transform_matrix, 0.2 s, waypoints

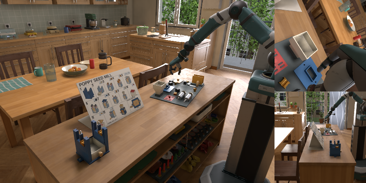R -17 -610 990, -24 9 -97, 21 -97 -14, 21, tips 15 22 124, 15 72 126, 7 44 74. Base. Camera 1287 -27 1474, -74 -53 -42, -59 81 1
matrix: 0.949 0.207 -0.237 -0.017 0.234 -0.968 0.090 -0.610 -0.211 -0.140 -0.967 0.990; gripper: 0.021; thumb: 0.015 0.022 0.124; index: 0.015 0.072 0.126; middle: 0.007 0.044 0.074
base: 0.000 0.000 0.000

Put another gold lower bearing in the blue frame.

matrix: 0.949 0.208 -0.236 -0.018 0.234 -0.968 0.088 -0.611 -0.210 -0.139 -0.968 0.945; thumb: 0.015 0.021 0.124; middle: 0.007 0.043 0.074
base: 0.000 0.000 -0.001
